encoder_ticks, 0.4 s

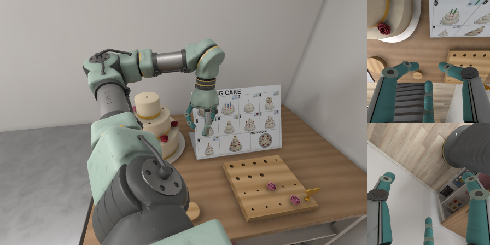R joints -17 130 29 110 -83 99 94, 385 -351 358, 0 0 -100, 0 100 0, 142, tips 0 -82 147, 71 41 147, -71 41 147. L joints 54 102 -46 115 -116 118 -3, 278 515 227, -3 -6 -100, 94 33 -5, 47, tips 0 32 147, 27 -16 147, -27 -16 146. Torso joints 362. Base. Head 70 37. Camera 53 83 611, 27 75 -60, 94 -34 0
1849,3525,2377,3302,1103,3179,3113,142,0,-82,147,71,41,147,-71,41,147,2662,3204,1528,3357,729,3389,2008,47,0,32,147,27,-16,147,-27,-16,146,362,0,0,2048,2845,2469

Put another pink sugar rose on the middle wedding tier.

1850,3523,2376,3304,1103,3179,3114,142,0,-82,147,71,41,147,-71,41,147,2647,2974,1563,3366,551,3512,2121,46,0,31,147,27,-15,147,-27,-16,146,363,0,0,2048,2844,2469
